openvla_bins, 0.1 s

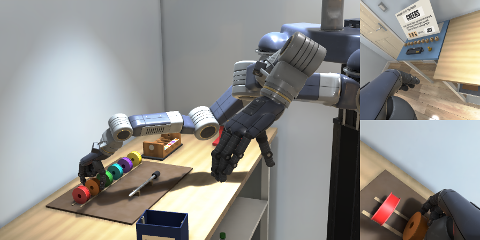R -291 215 1570, 3 96 28, -91 -9 41, 33, tips 15 12 124, 16 77 125, 6 44 72, -10 40 64, -21 39 58. L 123 89 903, 3 96 28, 92 -14 36, 96, tips 15 12 123, 21 -106 124, 4 -106 125, -13 -107 122, -28 -104 102. Base. Camera 682, -3 -96 -28

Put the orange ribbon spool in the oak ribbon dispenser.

128 126 127 128 128 128 48 128 129 128 128 127 128 128 128 127 128 128 127 128 128 127 128 128 128 128 128 128 255 128 128 128 128 128 128 128 128 128 128 128 128 128 128 128 128 128 128
